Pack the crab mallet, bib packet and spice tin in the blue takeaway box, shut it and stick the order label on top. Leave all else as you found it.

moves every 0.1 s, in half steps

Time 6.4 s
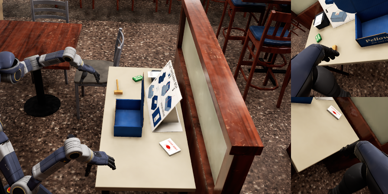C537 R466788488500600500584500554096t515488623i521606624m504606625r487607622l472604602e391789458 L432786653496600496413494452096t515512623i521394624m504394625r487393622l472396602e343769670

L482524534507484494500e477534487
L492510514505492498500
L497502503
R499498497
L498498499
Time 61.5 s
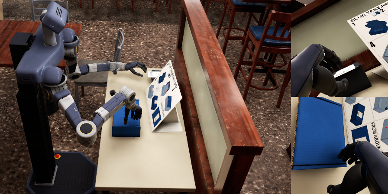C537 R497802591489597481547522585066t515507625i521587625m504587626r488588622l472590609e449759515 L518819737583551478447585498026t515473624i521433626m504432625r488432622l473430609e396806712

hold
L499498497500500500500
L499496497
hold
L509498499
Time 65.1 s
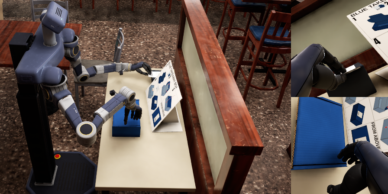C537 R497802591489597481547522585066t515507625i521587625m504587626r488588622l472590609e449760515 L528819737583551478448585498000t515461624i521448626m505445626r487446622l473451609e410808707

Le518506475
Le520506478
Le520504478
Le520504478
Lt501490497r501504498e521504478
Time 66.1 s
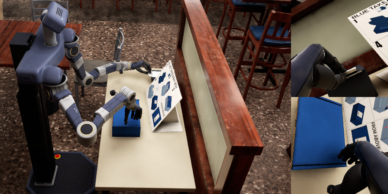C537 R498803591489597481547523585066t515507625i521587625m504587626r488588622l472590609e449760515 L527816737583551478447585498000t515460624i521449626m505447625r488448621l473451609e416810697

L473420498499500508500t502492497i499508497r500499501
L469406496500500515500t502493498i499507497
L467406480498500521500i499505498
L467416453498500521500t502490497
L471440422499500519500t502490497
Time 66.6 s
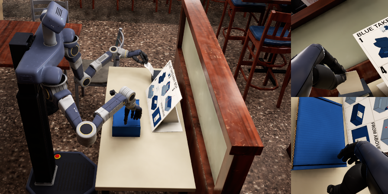C537 R497802591489597480547522585066t515507625i521587625m504587626r488588622l472590609e449760515 L518792732574563478435576497000t515461625i521451625m505447625r488448621l473451609e413811697

L477466394498500516500t503489496r500501500
L481484379499500514500t503488496i500505498
L484492376499500513500
L486494376498502510500
L484494376497502512500r500501500
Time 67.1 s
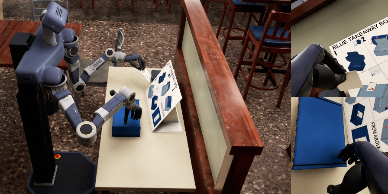C537 R497802591489597481547522585066t515507625i521587625m504587626r488588622l472590609e449760515 L514788704566572478426567496000t515461624i521452625m505447625r488448621l473451609e405815685

L484494378499500513500
L480496381500500511500
L478498382499500508500
L475500383500500506500
L473502384500500506500
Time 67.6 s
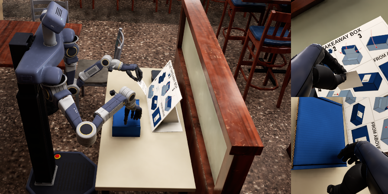C537 R497802591489597481547522585066t515507625i521587625m504587626r488588622l472590609e449760515 L508787667558578477420559496000t515461624i521452625m505447625r488449621l473451609e399815679

L471502388500500506500
L471504388500500506500
L472504386
L473504388499500504500
L473502395498500506500
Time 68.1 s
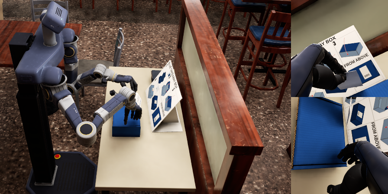C537 R497802591489597481547522585066t515507625i521587625m504587626r488588622l472590609e449760515 L500789635554581477417555496000t515461624i521452625m505447625r488449621l473451609e403815680

L479500412t504487496r500501500
L485500440501500503500
L491500468
L494500489499500502500
hold
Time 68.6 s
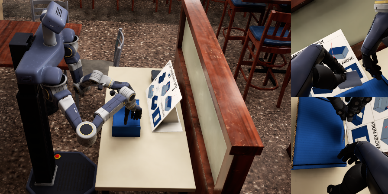C537 R497802591489597481547522585066t515507625i521587625m504587626r488588622l472590609e449760515 L497789620552582477415553496000t515461625i521451625m505447625r488450621l473451609e414814680

hold
L499498502
L497500501496496499500
L495506502492490499500
L490510503487484499500
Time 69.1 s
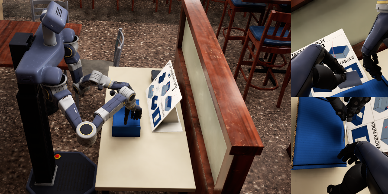C537 R497802591489597481547522585066t515507625i521587625m504587626r488588622l472590609e449760515 L496790620553581476416553491000t515461625i521451625m505447625r488450621l473451609e413814679

L488514504483480500500
L484516502486484499500
L480514501494492500500
R499500504 L478514500
R498500506 L474516501
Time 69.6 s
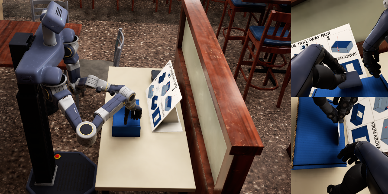C537 R497802591489597481547522585066t515507625i521587625m504587626r488588622l472590609e449760516 L492794620556579475417552477000t515461625i521451625m505447625r488450621l473451609e407815679

R497502514 L470520501
R497504529 L470524501
R498506544 L472530500
R498508553 L478532500
R497510557 L483530500
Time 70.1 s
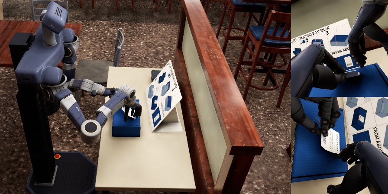C537 R497804600489597481547523585066t515507625i521587625m504587626r488588622l472590609e454761521 L485801620556579475417552477000t515461625i521451625m505447625r488450621l473451609e393815681

R496512554e529500531 L487526501
R495514545e524498527 L490522503
R497514535 L493518502
R497518525 L496512500
R498522516 L496508500
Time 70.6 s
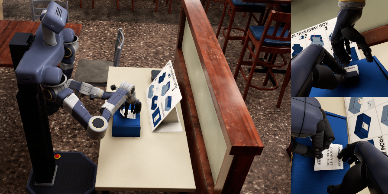C537 R497808611489597480547523585066t515507625i521587625m504587626r488588622l472590609e460761528 L483807620556579475417552477000t515461625i521451625m505447625r488450621l473451609e386814681

R498522510 L497506501
R498520506 Lt505487496i499504499r500501500
R497516501
R498510499
R498510499m500501500 Lt504492497i499505498
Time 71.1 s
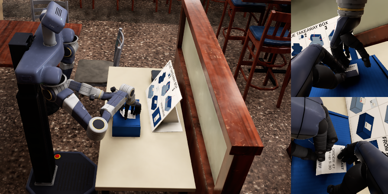C537 R497812612489598482547521585064t515507625i521586625m504586625r488588622l472590609e460764529 L483807620556579475417552477000t516459624i521449626m505446625r488451621l473451609e385814681

Ri500502500 L499502502
Rm500502500 Lt502496499i500503499m500502499
R496508499i500503500m500503500 Lt500499500i501500500m500499500
Lt500501500i500498500m500498500r500498500l500498500
Ri500504501m500503501 Lt500502500i500497500m500497500r500497500l500497500
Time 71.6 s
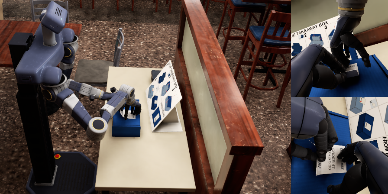C537 R497813612490598482548521585064t515507625i521586625m504586625r488588622l472590609e459764528 L483808620556579475417552477000t516460625i521448626m505445626r488451621l473451609e385814681

Rm500503501 Lt500504500i500495501m500496500r500495500l499496500
Ri500504500 Lt500508500i500487501m500492500r500493500l500488500
Ri500505500m500503501 Lt499514500i500486501m500490500r500489500l500483500
Lt499514499i500489500m500493500l500487500
Rm500504501 L498498499t500512499i500496499r500491500l500492500
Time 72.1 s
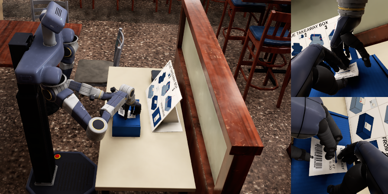C537 R497812613490598482548521586064t515507625i521585626m504586625r488588622l472590609e459764528 L483808620556579475417552477024t514473624i521433627m505434625r488439621l472434609e385814681

Ri500506500 Li500500499
Ri500506499
Ri500507499
Rm499505500 Lt502502501
Lt502501501
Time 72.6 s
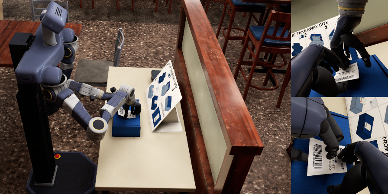C537 R497812613490598482547521586065t515507625i521587625m504586625r488588622l472590609e459764528 L484808620556579475418552477029t514478623i521433626m505433625r488434621l472431609e385814681

L494498500t502500501
L492498499t502498501
L490498503t500495500
Rm500504501 L487498506
L485498505t499497500e477494498
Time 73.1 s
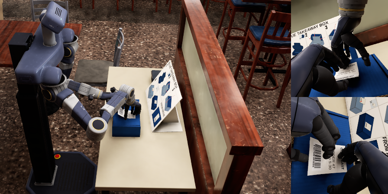C537 R497812612490598482547521586066t515507625i521588625m504588625r488588622l472590609e459764528 L481807620556579475417552477026t516474624i521433626m505433625r488434621l472431609e383813682

L485498505
L490498505
hold
hold
Ri501504500
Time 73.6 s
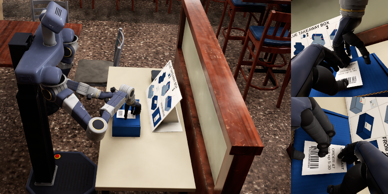C537 R497812612490598482547521586066t515507625i521588625m504587625r488588622l472590609e459764528 L479807621556579475417552477025t515473625i521433626m505433625r488434621l472431609e380812681

hold
L498494506501502503500t500508500i500492500m499492500r500492500l500492500
Rm500504502 L496482516505508510500t500516500i500484500m500486500r500488501l500484500
Ri500503501 L498474532513516520500t500519500i500481500m500485500r500482500l500481500
L502474550522526532500m500487500r500487500
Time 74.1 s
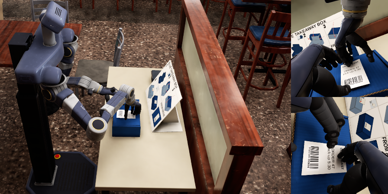C537 R497812612490598482548521586066t515507625i521588626m504587625r488588622l472590609e459764528 L479804624548584476412546485052t515487625i521419626m504421626r488421622l472415610e382813681

L506484561527536541500r500491500
L512500563528540543500r500496500
Ri500503499 L514508562530540544500
Ri500503499m500505500 L514512562530540544500
L514514562528540543500
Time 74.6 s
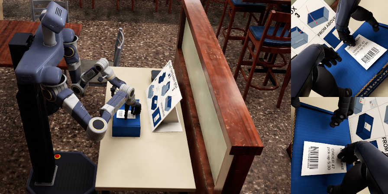C537 R497812613490598482548521586066t515507625i521588625m504586625r488588622l472590609e459764528 L481805644501600494404502529066t515494625i521413626m504413626r488412622l472410609e412814681

Ri500502499m500506500 L513516561529538541500
L509520549522530532500
Rm500506501 L504528527512516520500
Ri499501500 L500532511505506509500
Rm500507501 L499532504
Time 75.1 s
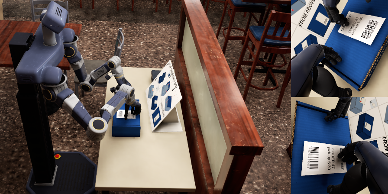C537 R497813613490598482548521585066t515507625i521588625m504587625r488588622l472590609e459764528 L482812653480597510413478545066t515494625i521413626m504413626r488412622l472410609e424811685

L497524501502500501500
Ri500500501 Lm500499500
R493508497
R485510494 L497510501501500503500i500499500
R475510492i500498500
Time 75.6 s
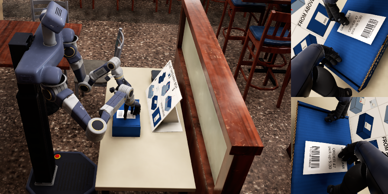C537 R495812612490598482548520585069t515507625i521590625m503591625r488588622l472590609e459764528 L482813653481598510413479545064t515494625i522414626m504414625r488412622l472410609e422811685

R466512493m501503501 Li499497500m500498500
R462512494i500498500
R459512495m502499502 Li499497499
R458512497m502498502e495498491 Lm500498500
R456512498m502497502 L498510499i499497499m500498500
